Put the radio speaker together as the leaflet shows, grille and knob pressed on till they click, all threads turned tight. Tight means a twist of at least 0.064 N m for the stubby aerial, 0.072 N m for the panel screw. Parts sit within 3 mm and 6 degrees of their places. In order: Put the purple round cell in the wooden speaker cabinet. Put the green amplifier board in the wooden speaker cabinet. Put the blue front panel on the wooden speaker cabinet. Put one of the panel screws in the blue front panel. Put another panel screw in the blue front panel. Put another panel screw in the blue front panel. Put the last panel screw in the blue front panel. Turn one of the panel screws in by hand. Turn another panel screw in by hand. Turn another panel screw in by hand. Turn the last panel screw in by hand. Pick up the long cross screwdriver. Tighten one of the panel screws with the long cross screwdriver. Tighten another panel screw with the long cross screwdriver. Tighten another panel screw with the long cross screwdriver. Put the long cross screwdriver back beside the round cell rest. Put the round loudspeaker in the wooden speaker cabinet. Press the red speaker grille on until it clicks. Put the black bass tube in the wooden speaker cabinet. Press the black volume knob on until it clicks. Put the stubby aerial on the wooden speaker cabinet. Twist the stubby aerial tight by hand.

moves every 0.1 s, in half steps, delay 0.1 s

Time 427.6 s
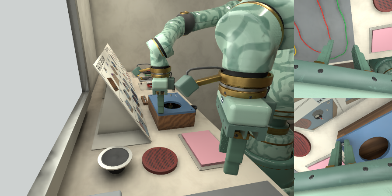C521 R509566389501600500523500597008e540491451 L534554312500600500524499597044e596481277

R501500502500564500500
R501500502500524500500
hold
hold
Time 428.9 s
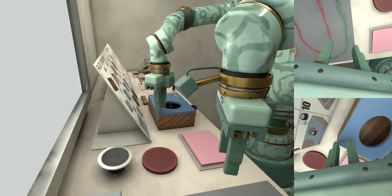C521 R509562391500600500562500579018e539487453 L534554312500600501524499597044e596481277

R474492606500472500500
R474498610500474500500
R476502609500476500500
R476504609502478499500
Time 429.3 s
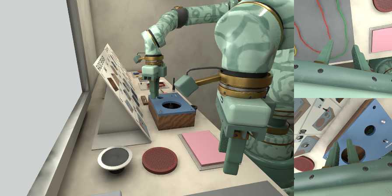C521 R503560415500600500542501591018e537485479 L534554312500600501524499597044e596481277

R473506608502480499500e512500582
R475508608499478498500e514502576
R475512608500478500500
R475516608500476500500
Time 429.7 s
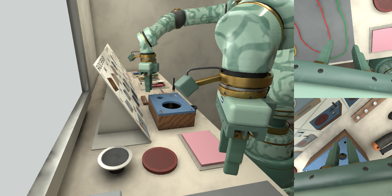C521 R498561436500600500528500596018e539485492 L534554312500600501524499597044e596481277

R477522601500472500500
R479530586500470500500
R486538556502476499500
R493538525503484501500
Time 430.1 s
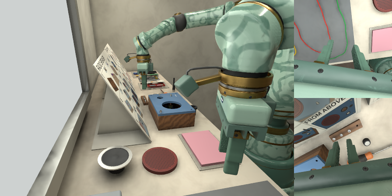C521 R493566457500600499508501600018e544490505 L534554312500600501524499597044e596481277

R500524506501490502500
R503508501
R500500500500500500500
hold
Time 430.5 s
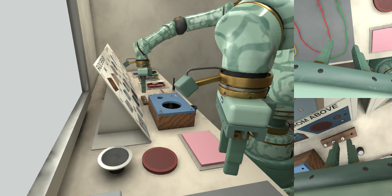C521 R493572461500600500500500600018e545493506 L534554312500600500524499597044e596481277

hold
R502516499
R500534500
R500538500
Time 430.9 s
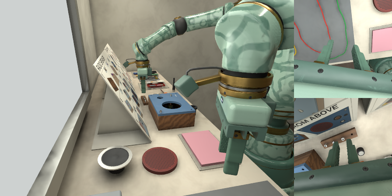C521 R493573461500600500500500600018e545494505 L534554312500600500524499597044e596481277

R499528498
R502514499
hold
hold
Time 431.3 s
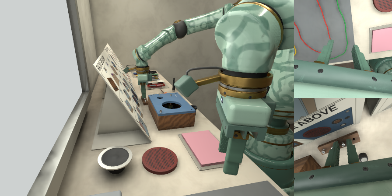C521 R492579461500600500500500600018e545498503 L534554312500600500524499597044e596481277

R500500500
R500500500500500500482
hold
hold
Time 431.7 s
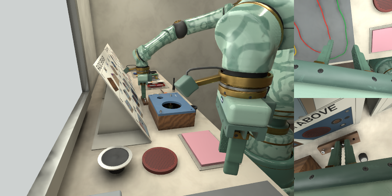C521 R492579461500600500500500600008e545498503 L534554312500600500524499597044e596481277

hold
R500494500
R500470500
R504444498500498500500
R521428489500488500500
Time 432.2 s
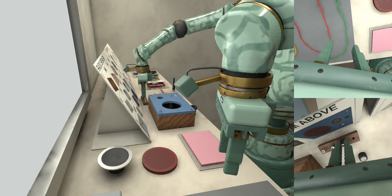C521 R492575461500600500500500600008e545495505 L534554312500600500524499597044e596481277

R541426479500476500500
R558436467500472500500
R572450459499474498500e504462516
R581462456499478498500
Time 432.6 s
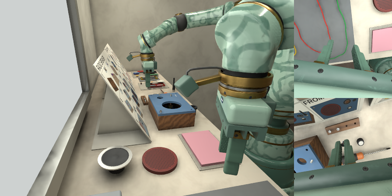C521 R502561455499600500483500599008e546486510 L534554312500600500524499597044e596481277

R583470455501478497500
R584476452501476497500
R584482452499476498500
R577492457499472498500
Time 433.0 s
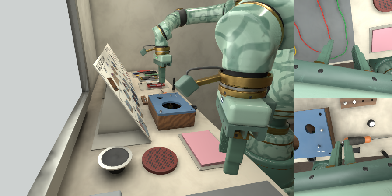C521 R519555444499600500467500594008e545482509 L534554312500600500524499597044e595481277

R565504464499472498500
R540520477499480498500
R516530491500488500500
R502522499
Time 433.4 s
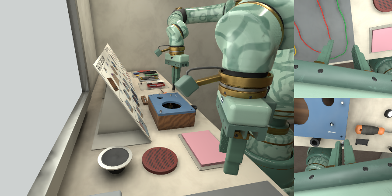C521 R530557438500600500451500587008e544484506 L534554312500600500524499597044e595481277

hold
hold
hold
R501510497
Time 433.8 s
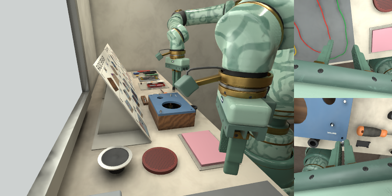C521 R530559438500600500450500587008e544485506 L534554312500600500524499597044e596481277

R502520495
R503520497
R502514499
R501510502
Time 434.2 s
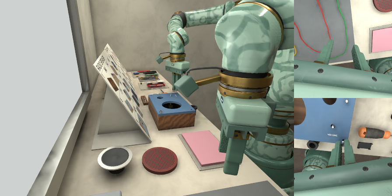C521 R531563437500600500450500587008e544487505 L534554312500600500524499597044e596481277

R500506500
R500504500
R500500500499500498500
hold
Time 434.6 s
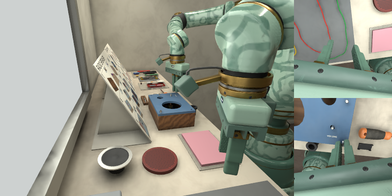C521 R530564437500600500450500587008e544488505 L534554312500600500524499597044e596481277

hold
R501504502
R501508502
R500508500
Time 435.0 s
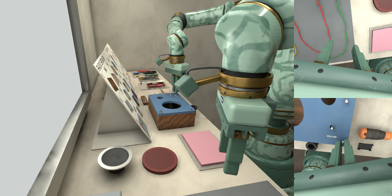C521 R530565437501600500450500587008e544488505 L534554312500600500524499597044e596481277

R500506500500508500500
R502502499500546500500
R502500499500586500500
R502500499500606500500
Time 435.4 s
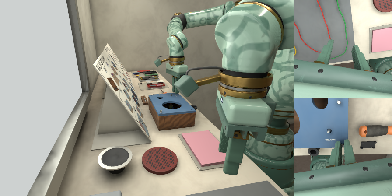C521 R530566438500600500472500596008e544489505 L534554312500600500524499597044e596481277

R502500499500610500500
R502498499500610500500
R502498499502602499500
R502498499502564499500
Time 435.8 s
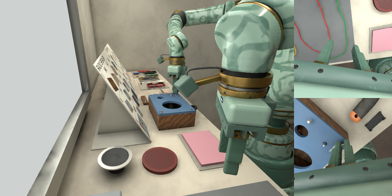C521 R530566438500600500551500586008e543485504 L534554312500600500524500597044e595481277

R502498499500524500500
hold
hold
R501500497500498500510
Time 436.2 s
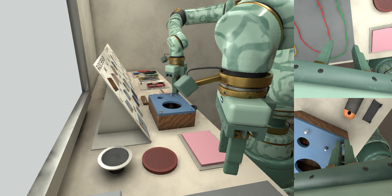C521 R530566438500600500567500574008e543484504 L534554312500600500524500597044e596481277

hold
hold
R501498502
R501496502
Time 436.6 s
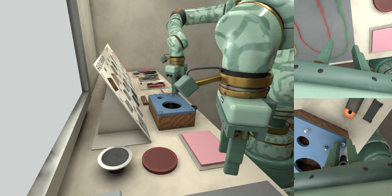C521 R530566437500600500566500575018e543484503 L534554312500600500524499597044e596481277

R497480503500496500500
R487464505500488500500
R459468517500480500500
R432484530500474500500
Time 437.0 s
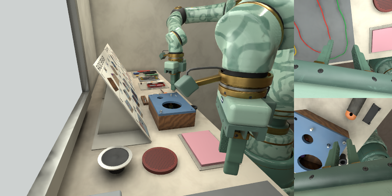C521 R526560439500600500560500580018e543481505 L534554312500600501524499597044e596481277

R415496540500474500500
R411504541500476500500
R412512539498478501500
R414520538498478501500
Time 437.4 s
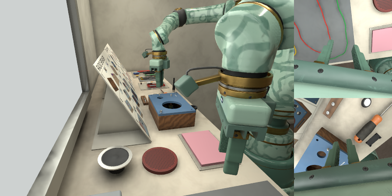C521 R510560447501600500546500589018e544483507 L534554312500600500524500597044e596481277

R423530534501476502500
R435536527501474502500
R461540516501480502500
R485540506501488502500
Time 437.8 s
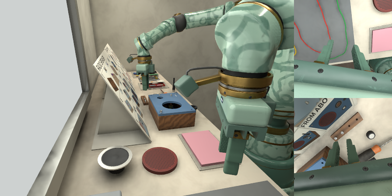C521 R494568454501600500528500596018e543491502 L534554312500600500524500597044e596481277

R498526501
hold
hold
hold
R502516499
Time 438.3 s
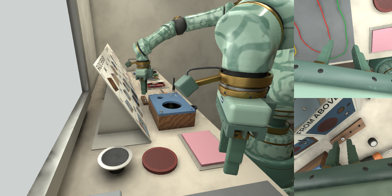C521 R494572454501600500526500597018e543493501 L534554312500600500524499597044e596481277

R502534499498500501500
R502538499
R500528500
R500514500
